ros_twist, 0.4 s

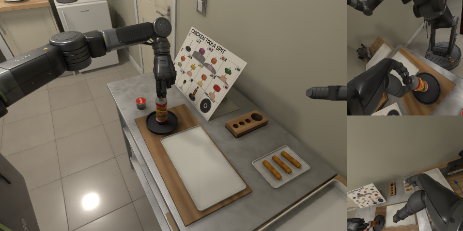R 505 -257 504, 28 77 -57, 81 -51 -29, 96, tips 15 -12 123, 21 106 124, 4 106 125, -13 107 122, -28 104 102. L 548 245 192, 1 -1 -100, 50 87 -1, 23, tips 16 -27 124, 24 -66 125, 6 -65 125, -10 -43 55, -22 -42 51. Camera 189 -271 675, 45 55 -70, 78 -62 2

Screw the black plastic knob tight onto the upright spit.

right_twist: {linear: {x: 0.000, y: 0.000, z: 0.000}, angular: {x: 0.00, y: 0.00, z: 0.00}}
right_gripper: {position: 0.096}
right_thumb: {thumb_x: 0.000, thumb_y: 0.000, thumb_z: 0.000}
right_index: {index_x: 0.000, index_y: 0.000, index_z: 0.000}
right_middle: {middle_x: 0.000, middle_y: 0.000, middle_z: 0.000}
right_ring: {ring_x: 0.000, ring_y: 0.000, ring_z: 0.000}
right_little: {little_x: 0.000, little_y: 0.000, little_z: 0.000}
left_twist: {linear: {x: 0.000, y: -0.002, z: -0.002}, angular: {x: 0.01, y: 0.02, z: 0.09}}
left_gripper: {position: 0.021}
left_thumb: {thumb_x: 0.008, thumb_y: 0.030, thumb_z: 0.007}
left_index: {index_x: 0.001, index_y: -0.012, index_z: 0.002}
left_middle: {middle_x: 0.000, middle_y: -0.012, middle_z: 0.003}
left_ring: {ring_x: 0.000, ring_y: 0.000, ring_z: 0.000}
left_little: {little_x: 0.000, little_y: 0.000, little_z: 0.000}
